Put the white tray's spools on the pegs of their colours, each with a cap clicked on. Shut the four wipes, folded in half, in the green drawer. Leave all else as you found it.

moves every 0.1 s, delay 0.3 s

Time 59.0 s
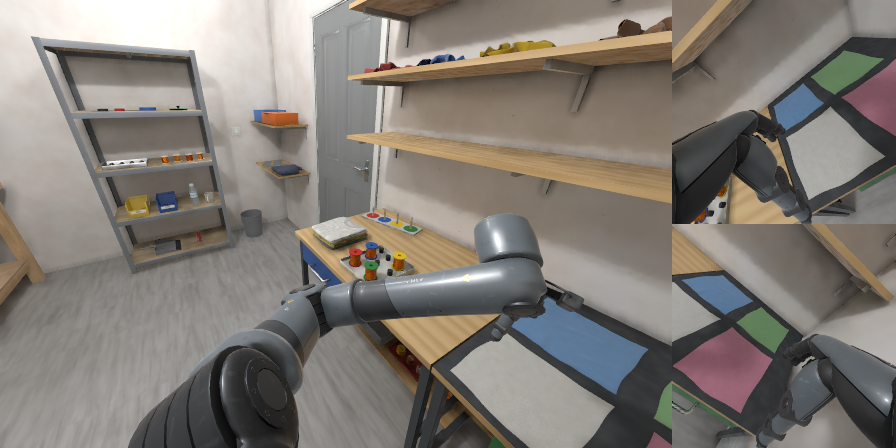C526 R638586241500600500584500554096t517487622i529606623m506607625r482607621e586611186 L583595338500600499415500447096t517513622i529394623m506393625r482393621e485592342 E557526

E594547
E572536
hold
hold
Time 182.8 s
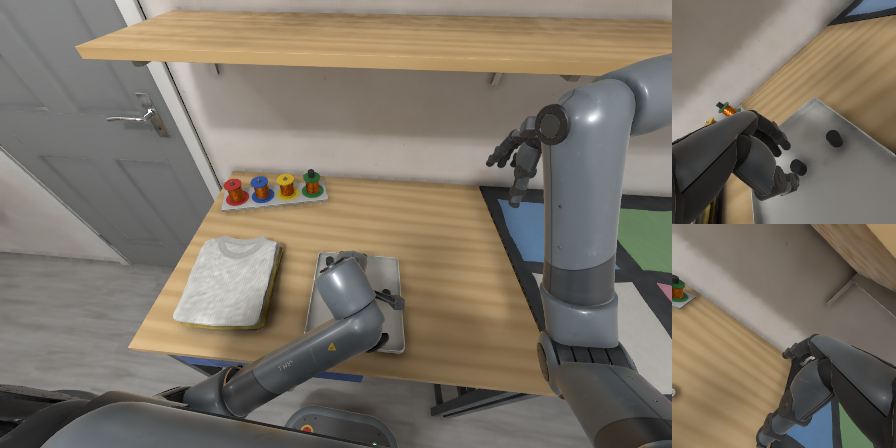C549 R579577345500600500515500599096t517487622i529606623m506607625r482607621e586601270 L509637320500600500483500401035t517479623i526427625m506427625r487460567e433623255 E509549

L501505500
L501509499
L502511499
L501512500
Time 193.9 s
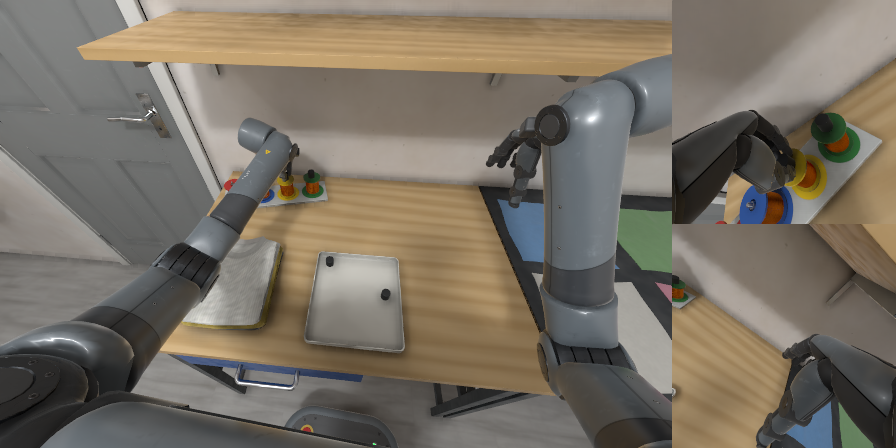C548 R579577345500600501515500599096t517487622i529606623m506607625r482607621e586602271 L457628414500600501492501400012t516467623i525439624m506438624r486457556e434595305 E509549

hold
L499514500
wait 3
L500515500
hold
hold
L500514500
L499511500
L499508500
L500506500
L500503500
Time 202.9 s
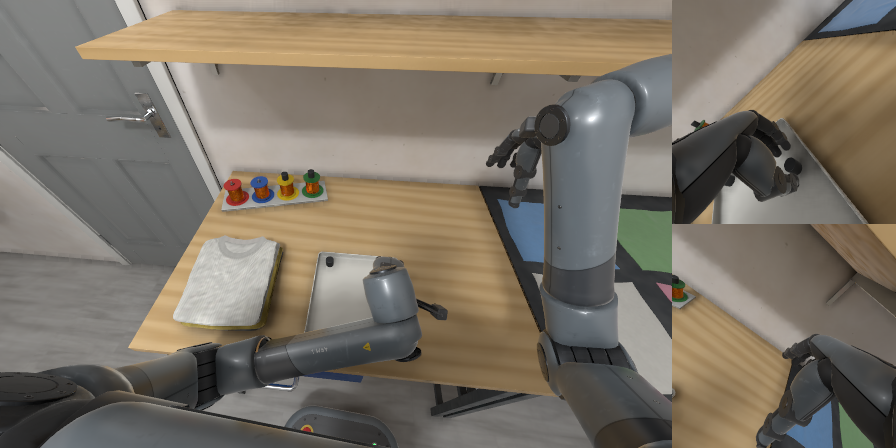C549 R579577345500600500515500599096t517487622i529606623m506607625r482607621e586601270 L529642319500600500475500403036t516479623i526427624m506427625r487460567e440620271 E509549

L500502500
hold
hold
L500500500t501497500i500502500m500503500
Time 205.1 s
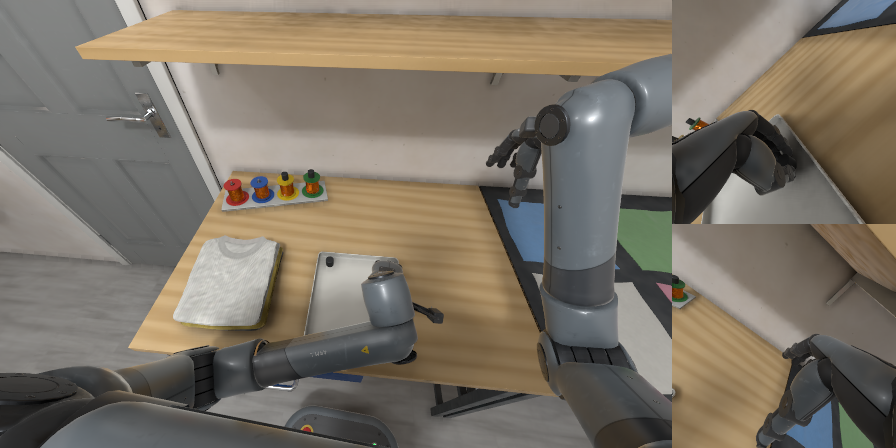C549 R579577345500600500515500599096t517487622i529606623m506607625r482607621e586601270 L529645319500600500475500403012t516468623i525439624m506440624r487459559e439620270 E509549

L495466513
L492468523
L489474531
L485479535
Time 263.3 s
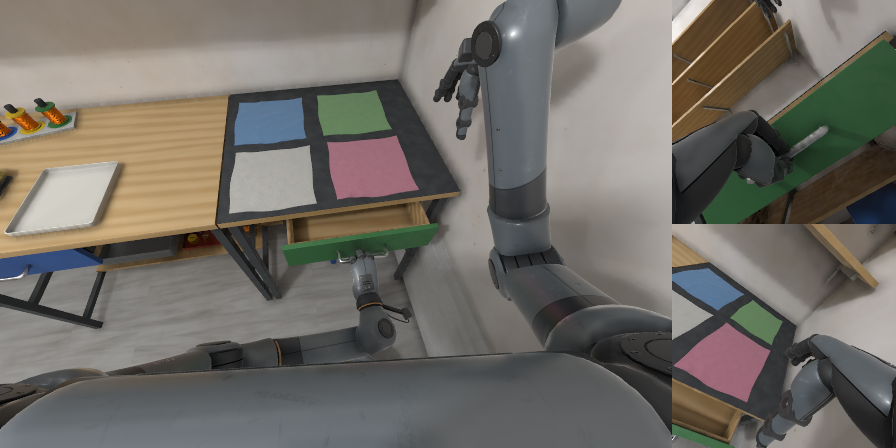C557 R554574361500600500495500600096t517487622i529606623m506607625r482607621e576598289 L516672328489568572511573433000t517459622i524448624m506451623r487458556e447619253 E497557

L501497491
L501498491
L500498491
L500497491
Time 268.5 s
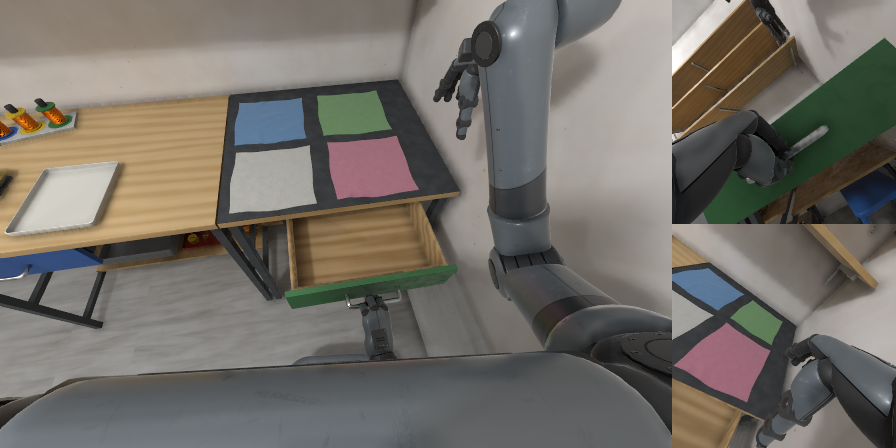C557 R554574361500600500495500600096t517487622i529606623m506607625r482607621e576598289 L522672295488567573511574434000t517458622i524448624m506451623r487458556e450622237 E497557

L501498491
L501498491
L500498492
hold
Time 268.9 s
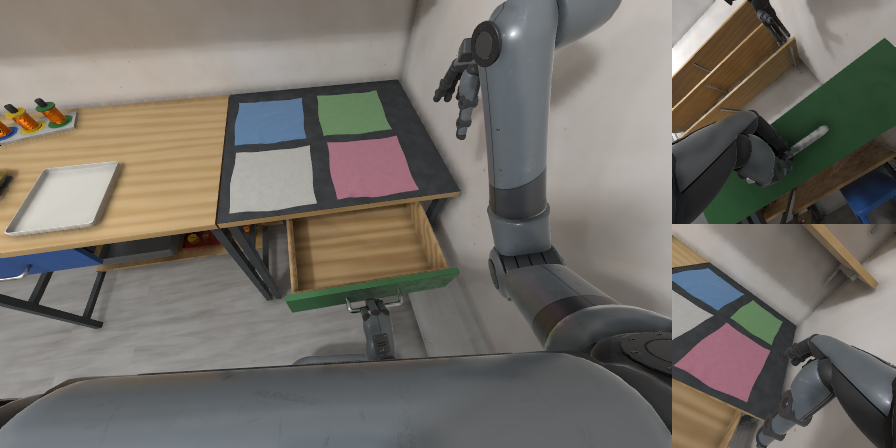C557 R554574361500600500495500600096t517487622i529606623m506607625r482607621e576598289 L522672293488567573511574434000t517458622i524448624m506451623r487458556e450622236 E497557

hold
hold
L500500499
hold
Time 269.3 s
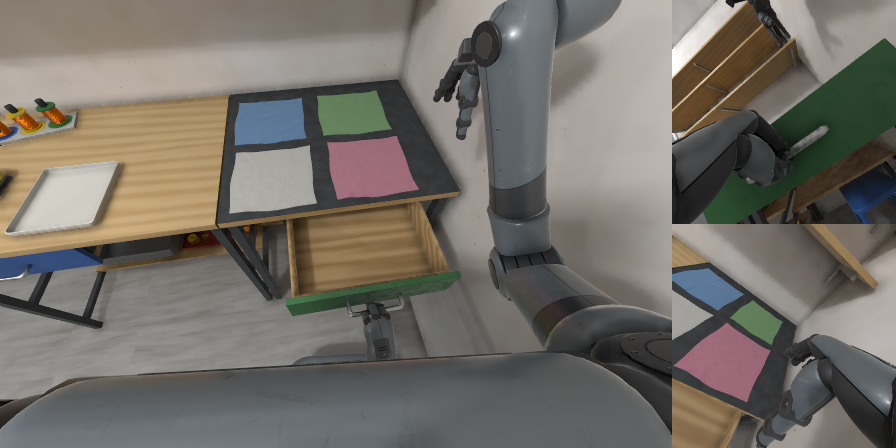C557 R554574361500600500495500600096t517487622i529606623m506607625r482607621e576598289 L523672291488567573511574434000t517458622i524448624m506451623r487458556e450622235 E497557

L500499499
Lr500499500
Lt503481492i499509496m500508496
Lt501494498i500503499m500502499r500500501
Lt500501500i500499500m500499500r500501500
Lt500501500i500499500m500499500
Lt500501500i500498500m500498500
Lt500502500i500498500m500498500
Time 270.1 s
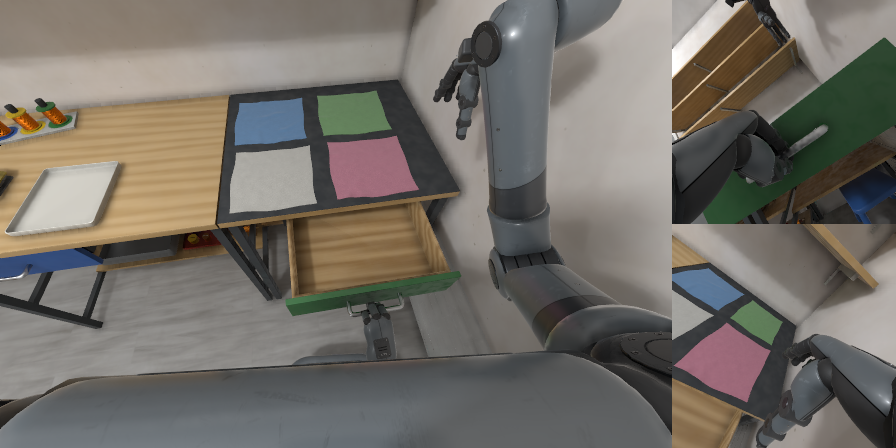C557 R554574361500600500495500600096t517487622i529606623m506607625r482607621e576599289 L523672291488567573511574434000t517459622i524447624m506451623r486457557e451622235 E497557

Lt500507500i501493500m500491500r500501502
Lt500515500i501488500m500485500r500501505
Li501488501m500481501r500501505
L499500500t500509501m500489501r500501506
Li500496501r500501506
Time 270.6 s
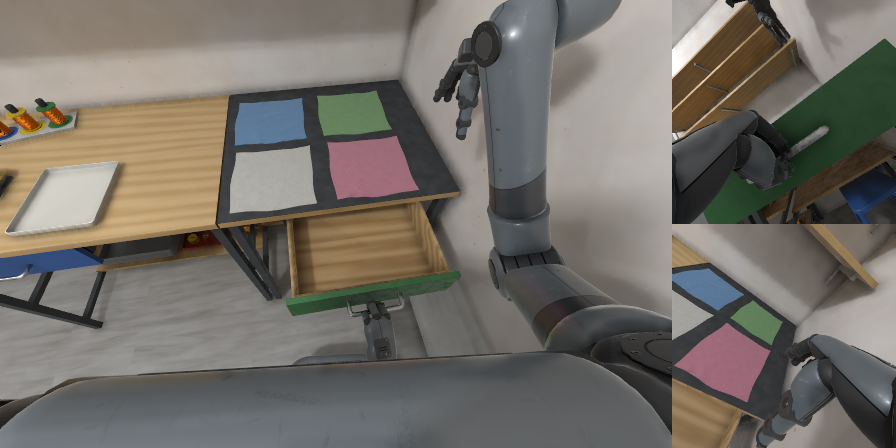C557 R554574361500600500495500600096t517487622i529606623m506607625r482607621e576599289 L523672291488567573511574434004t517464623i524442624m506445623r487459557e450622235 E497557

Li500498500
hold
hold
hold
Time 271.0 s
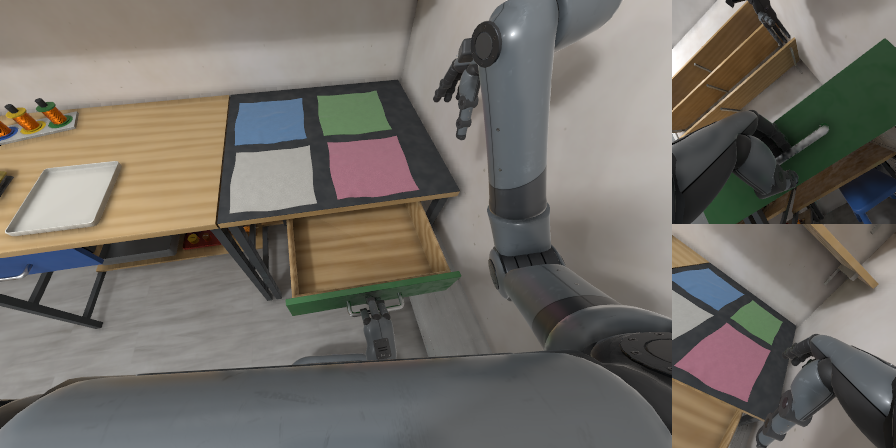C557 R554574361500600500495500600096t517487622i529606623m506607625r482607621e576599289 L523672291488567573511574434028t516476624i525432625m506431624r487460565e450622235 E497557

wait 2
Rr501490501
Rr504458495
Rr505437468
Rr504447448
Rr501475453
hold
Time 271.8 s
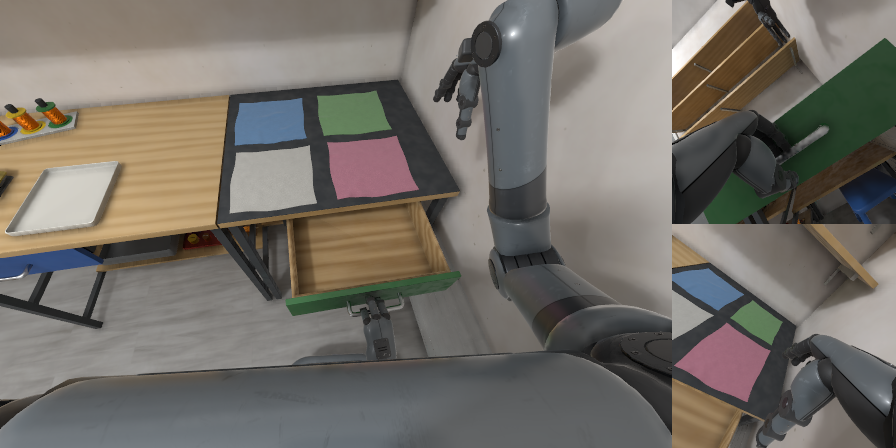C557 R554574361500600500495500600096t517487622i529606623m506607625r483592622e576599289 L523672291488567573511574434028t516476624i526431625m506431624r487460566e450622235 E497557

hold
Rr500500497 L500499499
R498503503503500500500t500502501i500499500m500499500 L501493492
R496507506506500500500t500509503i500496502m500496501r500500498 L501486485499500500500t500502500i500498500m500498500
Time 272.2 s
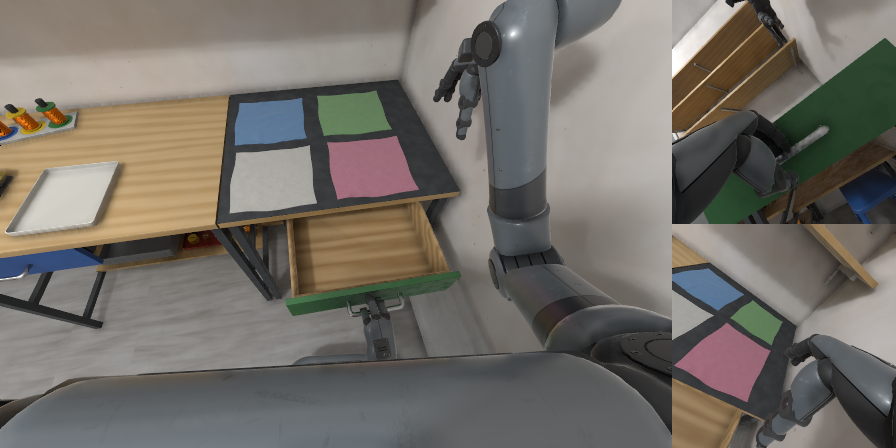C557 R554574361500600500495500600096t517487622i529606623m506607625r487540569e576599289 L523672291488567573511574434028t516476624i526431625m506431624r487460566e450622235 E497557

R493511507507499500500t500504501m500495500r500501500 L497477484497500499500
R490514508508499500500t500503501i499494501 L492470488496501499500t500502500i500498500m500498500
R488514508506499500500t500501500i500496500m500496499r500500501 L483466498493502499500t500502500i500498500m500498500
R487513507504499501500t500506501i500501500m500499500r500499500 L476465508491502499500t500502500i500498500m500498500
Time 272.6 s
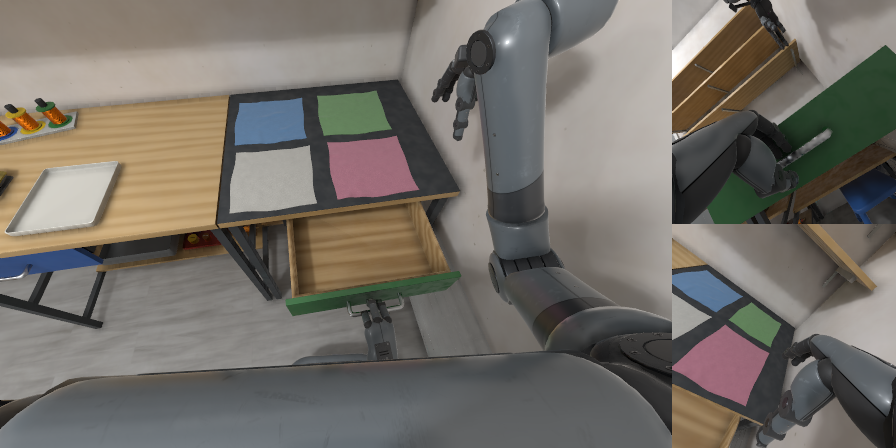C557 R553575362500600503495497600096t517488622i529605624m506607625r487540567e576600288 L523670289488567573511574433028t517476624i526431625m506431624r487460566e449622234 E497557

R485513507503498501500t500516502i500499500m500495500r500500498 L473464513490503499500t500503500i500498500m500498500
R484514507503498500500t500504500i500502498r500500499 L473464514490503499500i500498500m500498500e464495505
R484513507503499500500i500501498m500495500r500500501 L472466515491502499500t500502500i500498500m500498500e467494506
R484512506502499500500t500497499m500496500r500500501 L471470517492502499500t500502500i500498500m500498500
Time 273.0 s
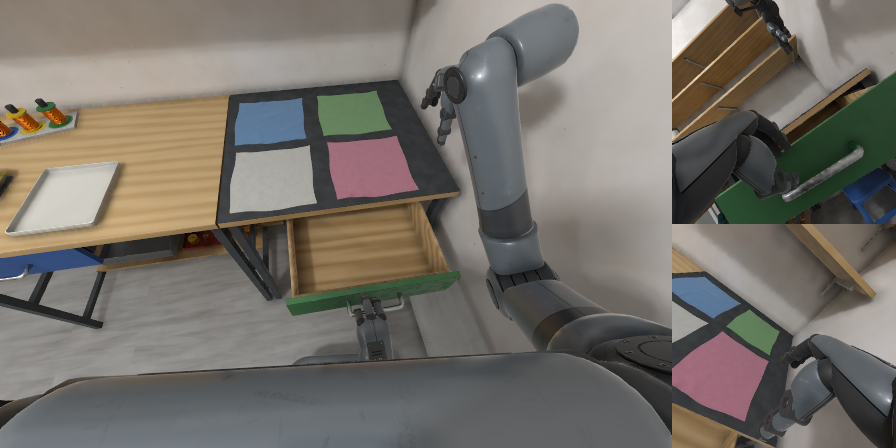C557 R548581366499599513494487599088t517494624i528596626m506601624r487540567e576604283 L517655286491575565510566426034t516478624i526428625m506428624r487460566e436622232 E497557

R484511506t500499499 L469477521492501499500i500498500m500498500
R484511506500498500500t500502499i500498499m500497500 L467482525492501499500t500502500i500498500m500498500
R483511506t500501500i500499500m500499500 L466487528493501500500
R482511506499498500500t500508501i500494501m500495500r500500498 L467490529493500500500t500502500i500499500m500499500e473487509
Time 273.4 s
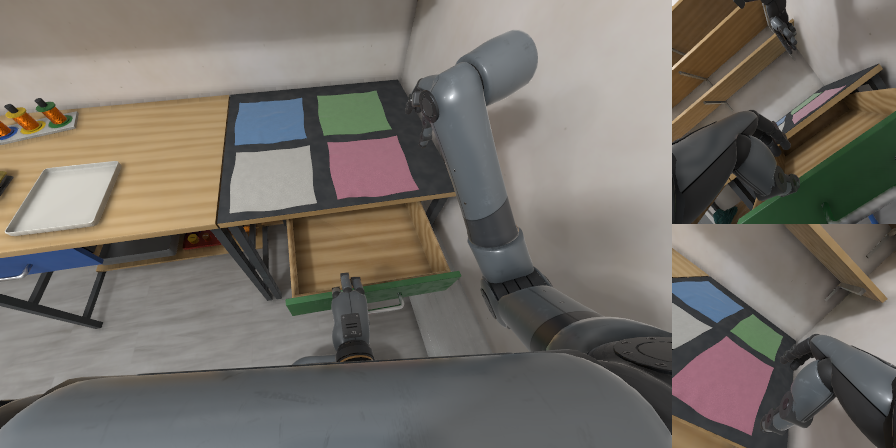C557 R541586369499599517491483598080t517500624i528596626m506595625r487540567e574606281 L505641292495584554508554416039t516481624i526426625m506425624r487460566e421619234 E497557

R481511506t500501500i500497500m500498500r500500501 L467491529494500500500i500499500e474486510
R481512506499499500500t500503500i500498500r500500501 L466491529494500499500t501502500i500499500m500499500e474484508
R481512506498499500500t500511500i500495501m500495500r500500499 L466492529494500499500i500499500e475484507
R481511506499498500500t500501500i500496500m500498500r500499500 L467491529494500500500i500499500m500498500e477483507
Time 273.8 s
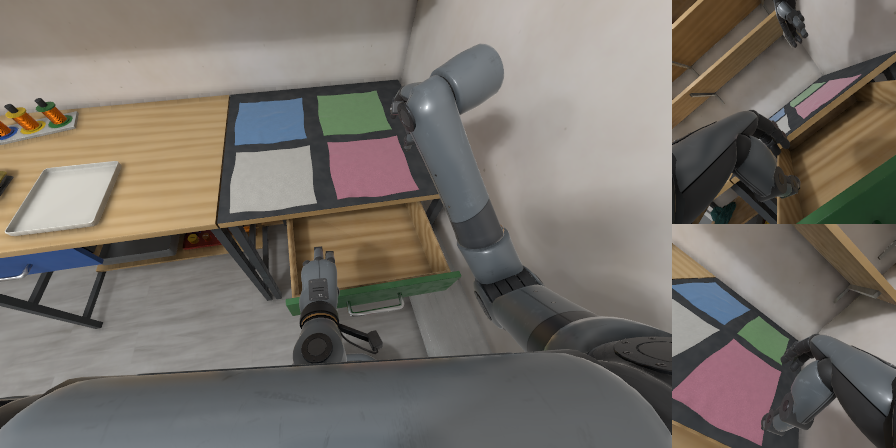C557 R534591372498599516489484598075t517502624i528595625m506593625r487540566e571607282 L491635304496590544507544410042t516482624i526424625m506424624r487460566e409614237 E497557

R481511506499498500500t500503500i500497500m500497500r500500499 L467491529494500500500t500501500i500499500m500499500e478482508
R481512506t500506500i500496500m500495500r500500497 L467491528494501500500t500501500i500498500m500499500e478481508
R481512507499499500500t500498500i500499500m500499500r500500501 L466492528494501500500m500499500e479480508
R480512506499498500500t500501500i500499500m500498500r500500501 L466492529494500500500t500502500e481480509
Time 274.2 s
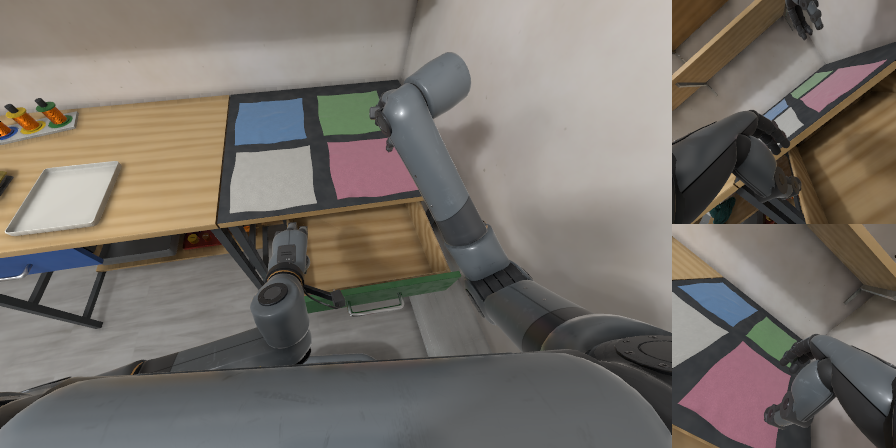C557 R526596374498599514487486598062t517510624i527589625m506588625r487540566e568607283 L476632316498594535508535407045t517484624i526423625m506422624r487460566e398607240 E497557

R480511507499498500500t500496499i500499499m500501500 L467492529494500500500m500499500e483479510
R479513507499498500500t500499499i500500499m500499500 L468492529493500500500i500499500m500499500
R477514508499499500500t500500499m500498500 L468493531493500500500
R475514509498499500500t500506500i500498500m500495499r500500499 L470496533494500500500
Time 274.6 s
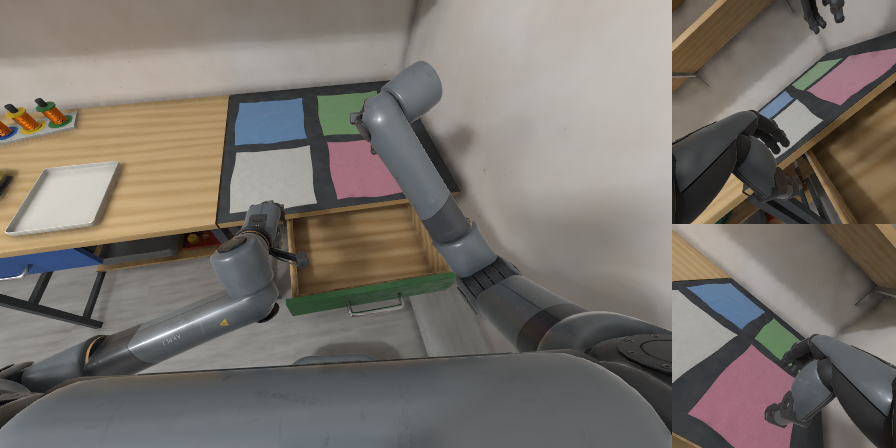C557 R518602377498599512485488598060t517510624i527587625m506586625r487540566e564606285 L462629329498597526507526404047t517485624i526421625m506421625r487460566e389598244 E497557

R473514510498498500500t500501500m500499500r500500501e491493510 L473499536495500499500
R472515510498498500500t500501500i500496500m500499500e497489513 L476501538496500500500
R472517511498499500500r500500501e494488514 L478502539496501500500
R470517512498499500500i500498500m500499500e491487515 L479502540496501500500
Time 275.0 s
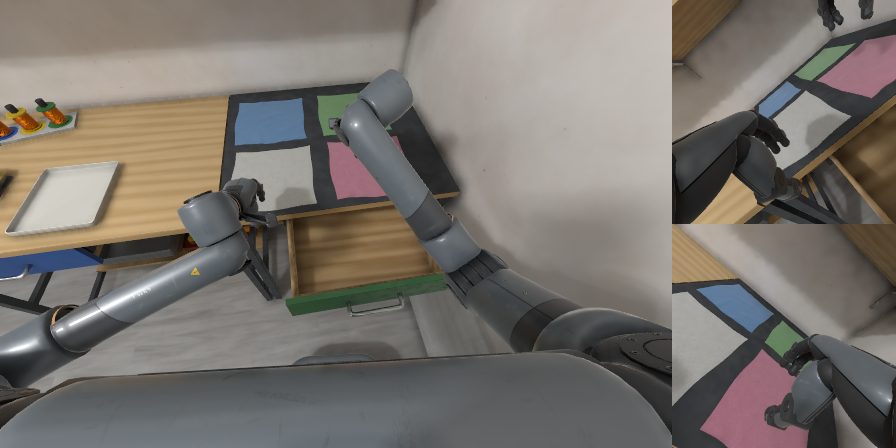C557 R508607381499600510483490598058t517510623i527586624m506583624r487540566e559605288 L448626342499599516507516402049t517486624i527420625m506420625r487460566e384591249 E497557

R468517511498498500500e492483517 L479503540496500500500
R468516511498498500500e490482517 L479504540496500500500
R469517512498498500500t500505500i500498500m500498500r500500499e487481517 L479504539496500500500
R469517512497498500500t500502500e486478517 L479504538496500500500
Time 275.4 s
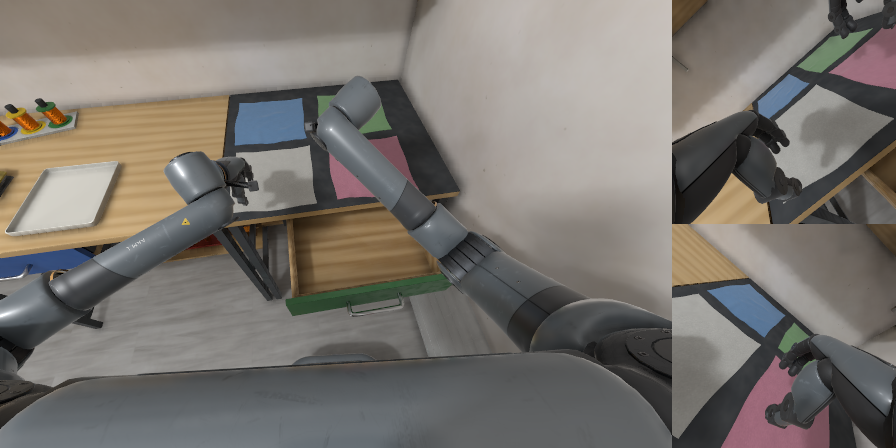C557 R495614385499600506480494598055t517511623i527583624m506582624r487540567e556599294 L438627359499600509506509401049t517486624i527420625m506420625r487460566e384587258 E497557

R471518511t500505500i500497500m500498500e485477516 L480505537497500499500
R475521510498499500500t500499500i500499500e482482511 L483508533497500499500
R483527506t500499500r500500501e483493503 L489516521498500500500
R491531502 L495522510
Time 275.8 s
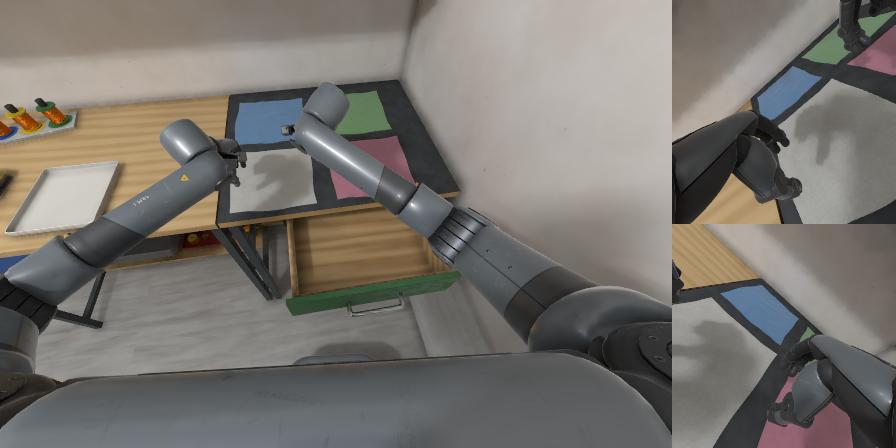C557 R482622390500600502477498597051t517514623i527581624m506581624r487540566e550591302 L429628375500600503507503400049t517486624i527420625m506420625r487460566e388584270 E497557

R497528500 L499522502
R500520500 L500516499
R500511499 L500509499
hold
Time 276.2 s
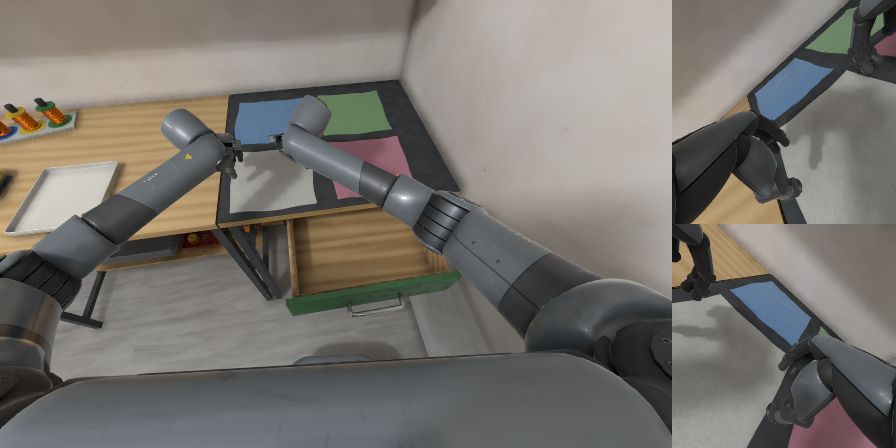C557 R475631393501600500477500597050t517514623i527580624m506580624r487540567e543586304 L424633385501600499507499400049t517486624i527420625m506420625r487460566e393584277 E497557

hold
hold
R500502500 L500502499
R500504499 L500504499
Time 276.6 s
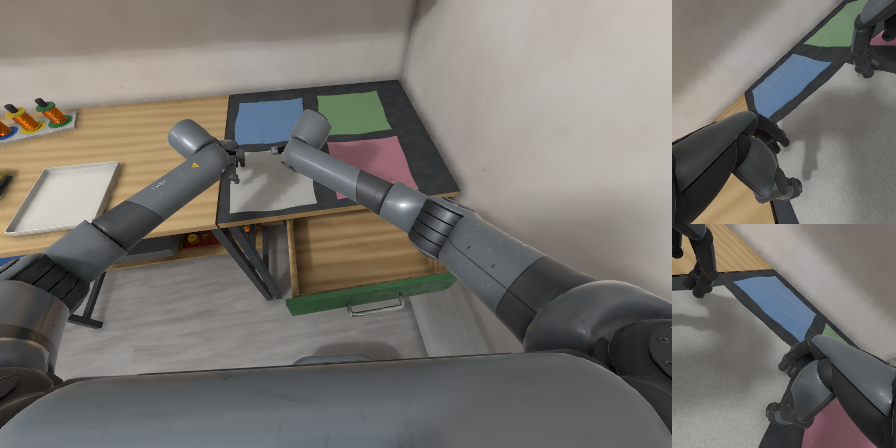C557 R474639393500600500476500597050t517513623i527580624m506580624r487540567e542588303 L424639385501600500507500400049t517486624i527420625m506420625r487460566e394586276 E497557

R499505499 L501505500
R499505499 L501505500
R499505499 L500505499
R500505498 L500505499
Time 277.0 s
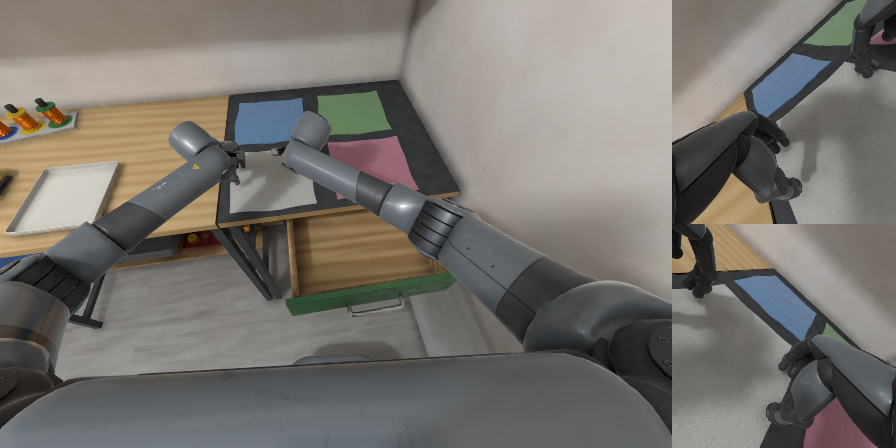C557 R474640393500600500476500597050t517513623i527580624m506580624r487540567e542588303 L424640385501600500507500400049t517486624i527420625m506420625r487460566e394586276 E497557

R500505498 L500504499
R500505499 L501504499
hold
hold
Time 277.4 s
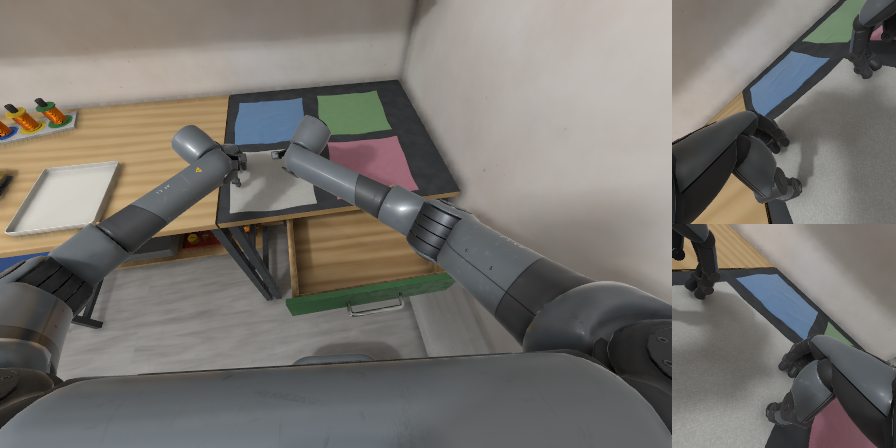C557 R474642393500600500476500597050t517513623i527580624m506580624r487540567e541589302 L424642385501600500507499400049t517486624i527420625m506420625r487460566e394587276 E497557

hold
R500502499 L500500501
L500501501
hold
L500502500
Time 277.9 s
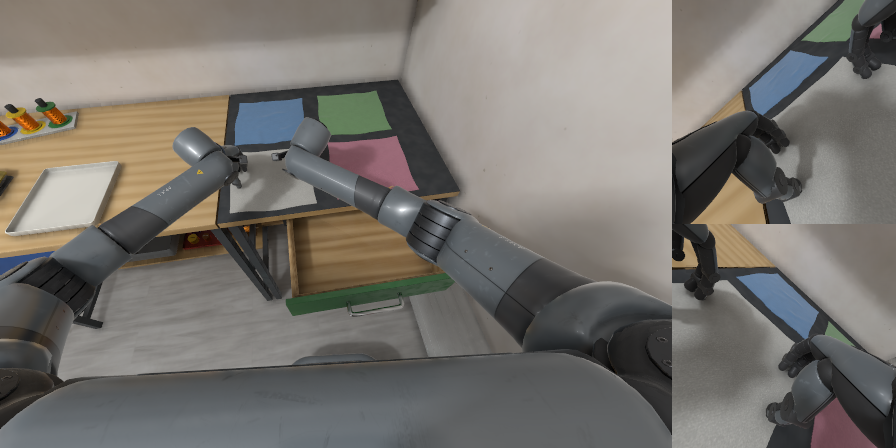C557 R474643393500600501476500597050t517513623i527580624m506580624r487540567e541589302 L424643385500600500507500400049t517486624i527420625m506420625r487460566e394588276 E497557

Rm500500501
Rt500500501 L500502500
L500502500
L500503500
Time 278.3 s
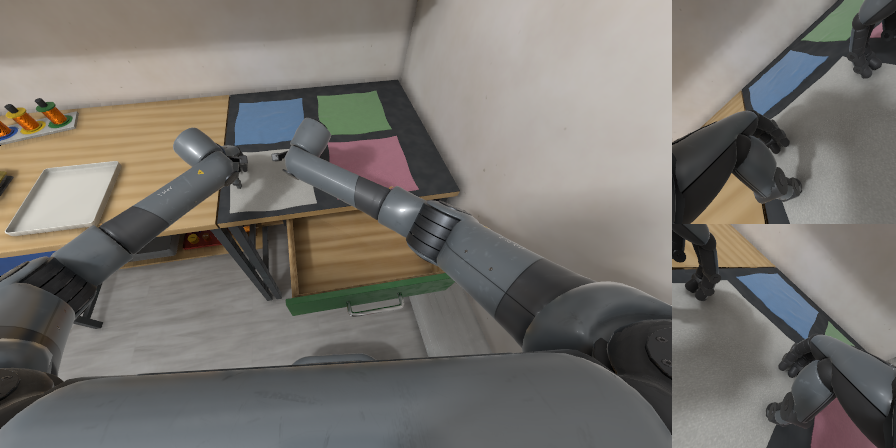C557 R474643392500600501476499597050t517513623i527580624m506580624r487540567e541589302 L424644385500600500507500400049t517486624i527420625m506420625r487460566e395588276 E497557

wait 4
Rt500504500i500495501m500495500 Lt500495500i500505500m500505500
Ri500495500
Rt500505499i500495500m500494499 Lt500495500
Rt500505500i499494500m500494500 Lt500495500i500505500m500505500
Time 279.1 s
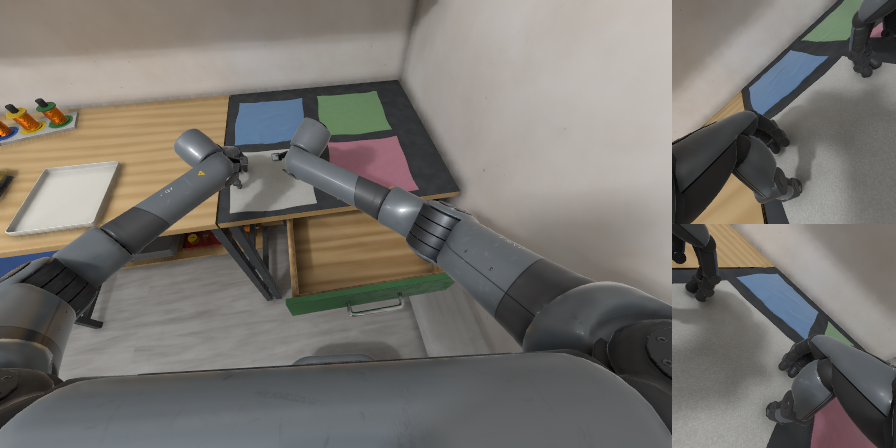C557 R474643393500600501477499597050t517514624i527580624m506580625r487540567e541589302 L424644385500600500507500400050t517486624i527420625m506420624r487460566e395588276 E497557

Rt500505500m500494500 Li500505500m500505500
Rt500505500i500495500m500495500 Lt500495500i500505500m500505500
Rt500506500i499494500m500494500 Lt500495500i499506500m500505500
Rt500506500i499494500m500494500 Lt500494500i499506500m500505500
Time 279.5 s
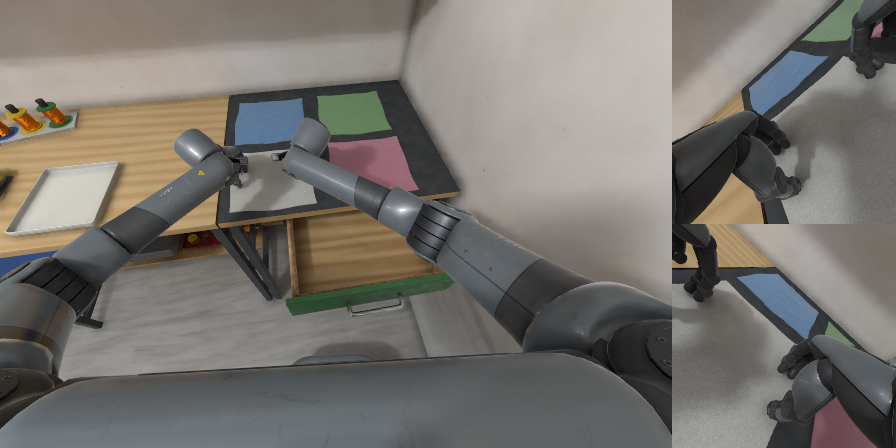C557 R474643392500600501476500597042t517516624i526574625m506576625r487540567e541589302 L424644385501600500507500400043t517484624i526425625m506424624r487460566e395588276 E497557

Ri499494500m500494500 Lt500494500i499506500m500505500
Rt500507499i499494499m500494499 L499502500t500494500i499507500m500505500
Rt500508499i499494499m500493499 Lt500493499i499508499m500505500
Rt500503499i499495500m500494499 L499503499t500493499i499508499m500505500
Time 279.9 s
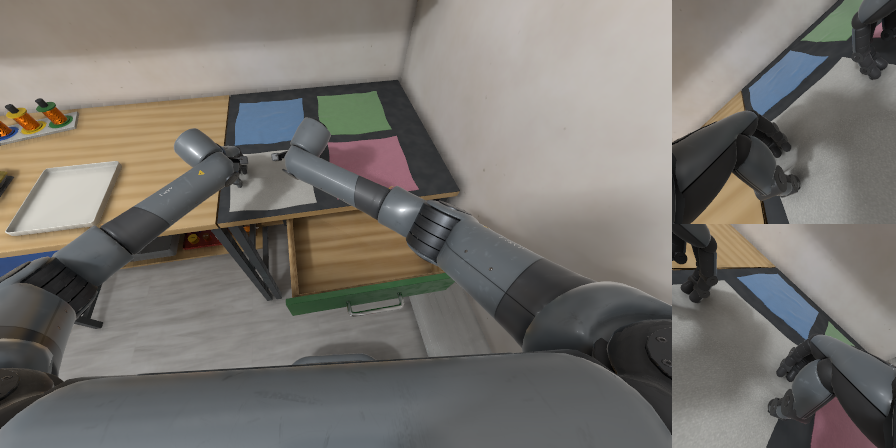C557 R473643393500600501476500597033t516520624i525567625m506572625r487540567e541589302 L424644385501600500507500400035t516481624i526430625m506429625r487460566e395588276 E497557

Ri500496500m500495500 Lt500494500i499508499m500505500
R500502501i500496500m500495500 Lm500505500
Ri500495500m500495500 Lt500496500i500502499m500505500
Rm500495500 Lt500495500m500505500
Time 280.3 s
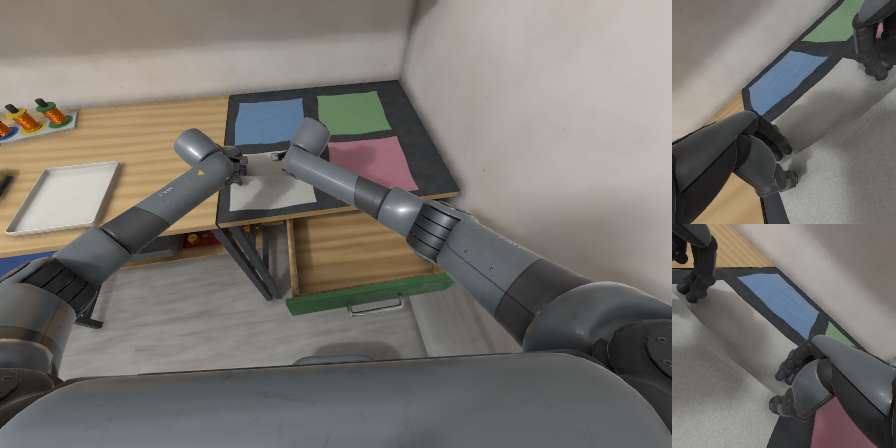C557 R473643392500600500476500597023t516523624i525560624m506565624r487540567e541589302 L424644385501600500507500400022t516474624i525435625m506435625r487460566e395588276 E497557

Ri500495500m500495500 Lt500494500m500506500
Ri499494500m500495500 Lt500495500m500504500
Ri499493499m500494500 Lt500494500m500501499
R500503500i499493498m500494499 L500503499t500494500i500499500
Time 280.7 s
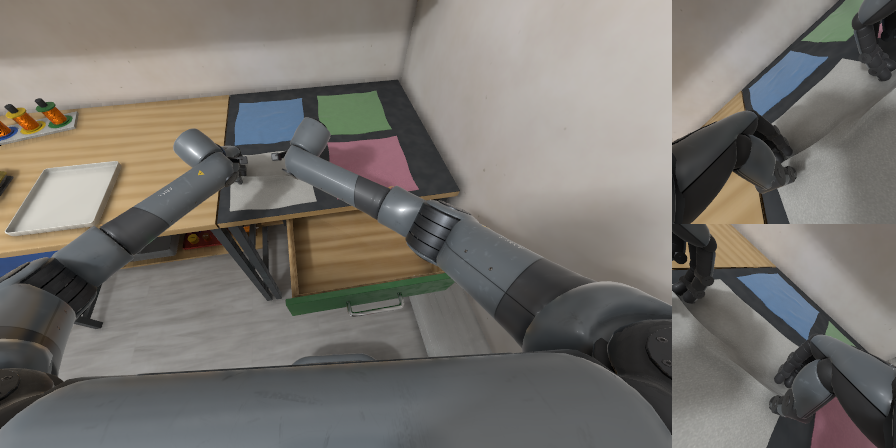C557 R473643392500600500476500597018t516523624i524556625m506560625r487540567e541589302 L424644385501600500507500400013t517469624i525438625m506440625r487460566e395588276 E497557

Rm500494499 Lt500494500
Rt501509499i500497499m500497498r500500499 Lt500494500
Rt502521495i499493497m500492495r500500497 Lt500493499
Rt503531490i499487495m500488493 L499502501t501492497i500502499m500503499
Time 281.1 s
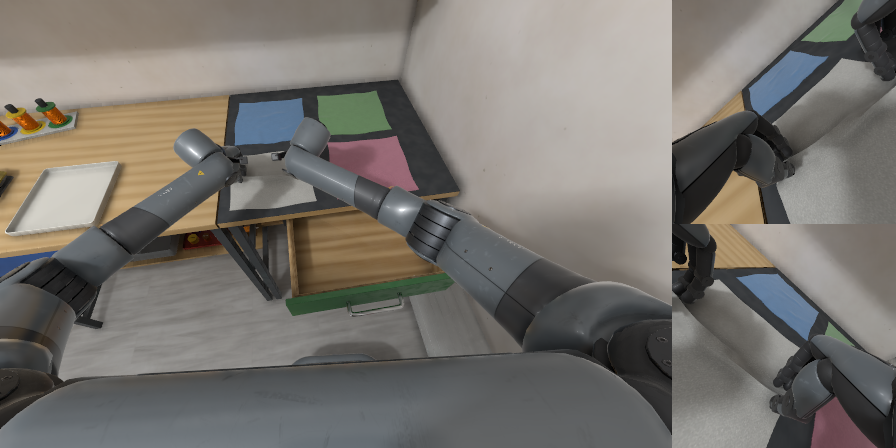C557 R473643393500600501476499597012t516524623i524549624m506555625r487540567e541589302 L424644385500600500507500400006t516463624i525438624m506441625r487460566e395588276 E497557

Rt503528489i499487494m500489494r500500497 Lt502481493i499508498m500509497r500499498
R500502501t504525490i499486493m500491496r500500497 Lt504472487i499513496m500513494r500500497
Rt504525490m500491496r500500497 Lt504471485i499514495m500514493
Rt504525489m500490495r500500497 Lr500500497
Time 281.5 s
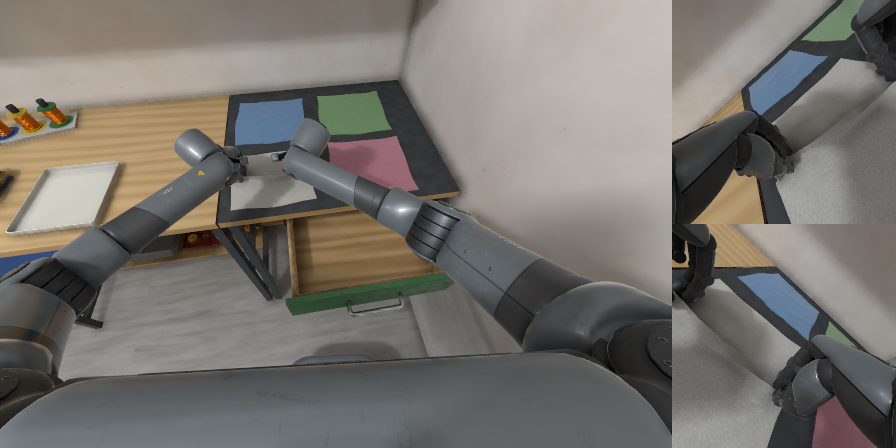C557 R473643393500600500476500597000t516534622i523546623m506547621r487540565e541589302 L424644385501600500507500400001t517458624i525438624m506442624r487460566e395588276 E497557

Rt504523490m500489494r500500497 Lr500500497
Rt504523490 L500502501
Rr500501497 Lr500500497
hold
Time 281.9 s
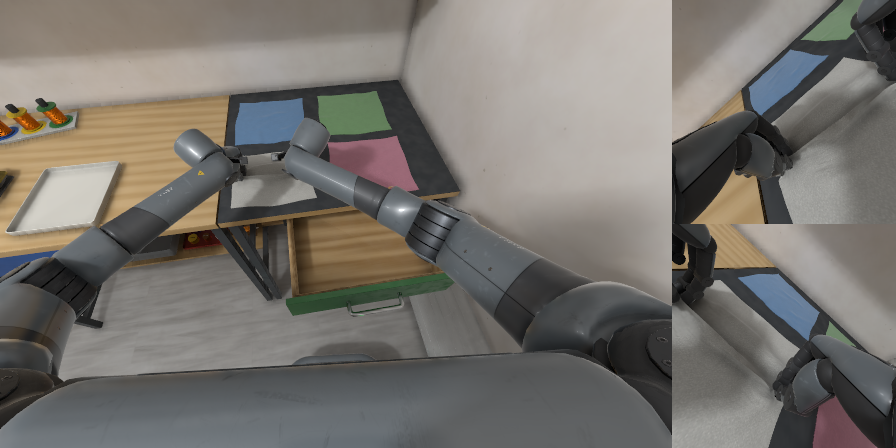C557 R473643392500600500476500597000t516539621i523545623m506546622r487540561e541589302 L424644385501600500507500400000t517454623i525440624m506443624r487460563e395588276 E497557

Lr500499497
Rr500501499
Lr500499498
Rr500501499 Lr500499499
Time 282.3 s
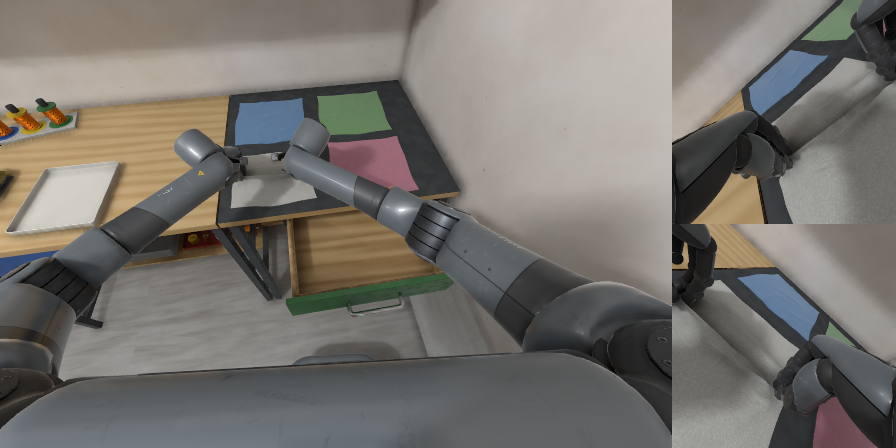C557 R473643393500600500476500597000t517539621i523547624m506546623r487541558e541589302 L424644385501600500507500400000t517454623i525440624m506443624r487460560e395588276 E497557

Rr500501499 Lr500499499
Lr500499499
Lr500499499
R502500501 L500500501
R502496501 L500495501
R502492501 L500490501
R501489500 L500487500
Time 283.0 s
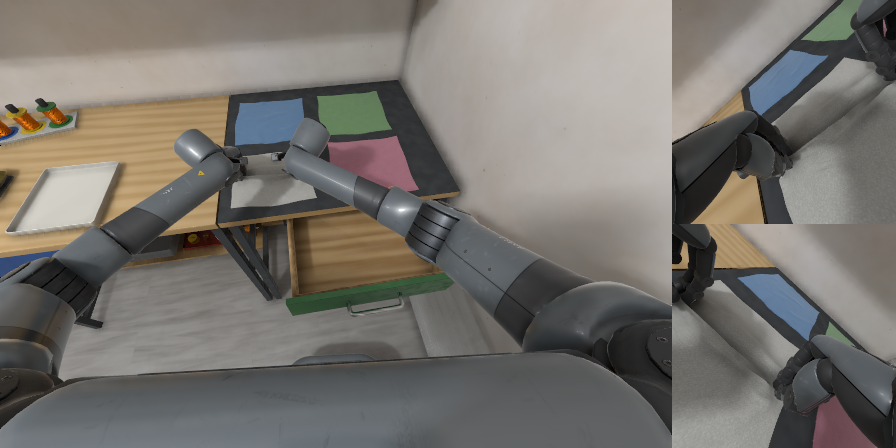C557 R473643393500600500476500597000t517539621i523547624m506546623r486543556e541589302 L424644385500600500507500400000t517454623i525440624m506443624r486458556e395588276 E497557

R500487499 L500487499
R500487499 L500488499
R500488500 L500488500
R500488501 L500489500
